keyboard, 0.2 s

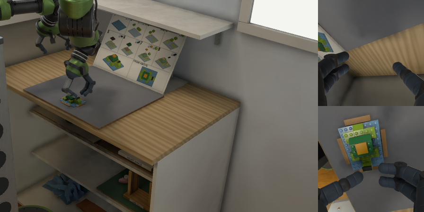R -245 738 1451, 9 100 -3, 70 -4 72, 22, tips 0 -20 130, 12 19 131, -12 19 130. L -371 618 1635, 12 87 49, -94 25 -22, 74, tips 0 46 145, 12 -45 147, -12 -45 146. Base. Camera 779, 4 46 89, 100 -8 0

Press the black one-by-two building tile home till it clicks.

R> d15 r10 w25 i2 q4 j3
